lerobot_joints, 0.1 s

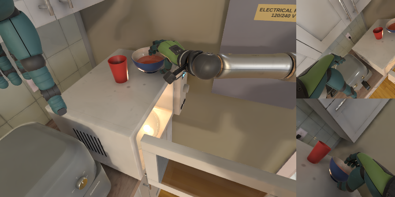R joints 99 -6 -84 65 20 -64 75, 721 181 310, 69 10 -72, 71 14 69, 64, tips 15 8 124, 21 87 126, 4 86 125, -13 87 122, -27 89 109. L joints 0 128 34 77 107 -92 29, 433 493 502, 0 0 -100, -91 -42 0, 96, tips 15 12 123, 21 -106 124, 4 -106 125, -13 -107 122, -28 -104 102. Camera 200 422 630, 71 -26 -65, -41 -91 -8
{"right_j1.pos": 98.5, "right_j2.pos": -5.7, "right_j3.pos": -84.4, "right_j4.pos": 64.7, "right_j5.pos": 20.1, "right_j6.pos": -63.8, "right_j7.pos": 74.8, "right_grip.pos": 67, "right_thumb_x.pos": 15.2, "right_thumb_y.pos": 7.6, "right_thumb_z.pos": 124.4, "right_index_x.pos": 21.0, "right_index_y.pos": 86.5, "right_index_z.pos": 125.8, "right_middle_x.pos": 4.0, "right_middle_y.pos": 86.3, "right_middle_z.pos": 125.2, "right_ring_x.pos": -12.9, "right_ring_y.pos": 87.2, "right_ring_z.pos": 121.9, "right_little_x.pos": -27.4, "right_little_y.pos": 88.8, "right_little_z.pos": 108.9, "left_j1.pos": -0.1, "left_j2.pos": 127.7, "left_j3.pos": 33.5, "left_j4.pos": 76.9, "left_j5.pos": 106.5, "left_j6.pos": -92.5, "left_j7.pos": 28.6, "left_grip.pos": 100, "left_thumb_x.pos": 15.0, "left_thumb_y.pos": 11.9, "left_thumb_z.pos": 123.1, "left_index_x.pos": 21.1, "left_index_y.pos": -105.6, "left_index_z.pos": 124.2, "left_middle_x.pos": 4.0, "left_middle_y.pos": -106.2, "left_middle_z.pos": 125.3, "left_ring_x.pos": -12.6, "left_ring_y.pos": -106.9, "left_ring_z.pos": 121.5, "left_little_x.pos": -28.2, "left_little_y.pos": -104.4, "left_little_z.pos": 102.2}

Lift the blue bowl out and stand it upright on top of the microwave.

{"right_j1.pos": 103.0, "right_j2.pos": -3.4, "right_j3.pos": -86.4, "right_j4.pos": 71.7, "right_j5.pos": 24.2, "right_j6.pos": -68.3, "right_j7.pos": 77.3, "right_grip.pos": 73, "right_thumb_x.pos": 15.3, "right_thumb_y.pos": 3.9, "right_thumb_z.pos": 124.3, "right_index_x.pos": 21.0, "right_index_y.pos": 89.6, "right_index_z.pos": 125.6, "right_middle_x.pos": 4.0, "right_middle_y.pos": 89.1, "right_middle_z.pos": 125.1, "right_ring_x.pos": -12.9, "right_ring_y.pos": 90.3, "right_ring_z.pos": 121.7, "right_little_x.pos": -27.3, "right_little_y.pos": 88.9, "right_little_z.pos": 108.9, "left_j1.pos": -0.1, "left_j2.pos": 127.7, "left_j3.pos": 33.5, "left_j4.pos": 76.9, "left_j5.pos": 106.5, "left_j6.pos": -92.5, "left_j7.pos": 28.6, "left_grip.pos": 100, "left_thumb_x.pos": 15.0, "left_thumb_y.pos": 11.9, "left_thumb_z.pos": 123.1, "left_index_x.pos": 21.1, "left_index_y.pos": -105.6, "left_index_z.pos": 124.3, "left_middle_x.pos": 4.0, "left_middle_y.pos": -106.2, "left_middle_z.pos": 125.3, "left_ring_x.pos": -12.6, "left_ring_y.pos": -106.9, "left_ring_z.pos": 121.5, "left_little_x.pos": -28.2, "left_little_y.pos": -104.4, "left_little_z.pos": 102.2}
